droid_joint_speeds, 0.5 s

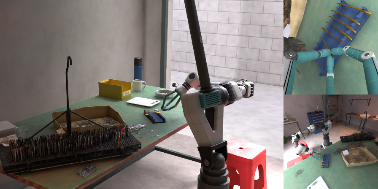R joints 76 77 -62 91 -55 60 -66, 658 -286 67, 32 67 -67, -28 -61 -74, 2, tips 0 -6 199, 7 3 199, -7 3 199. Torso joints 134. Base. Camera -1056 1460 843, 71 -65 -27, -67 -74 1

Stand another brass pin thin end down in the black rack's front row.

[0.02, 0.00, 0.01, 0.00, -0.01, 0.02, 0.02, 1.00, 0.000, 0.000, 0.000, 0.000, 0.000, 0.000, 0.000, 0.000, 0.000, 0.000, 0.000, 0.000, 0.000]
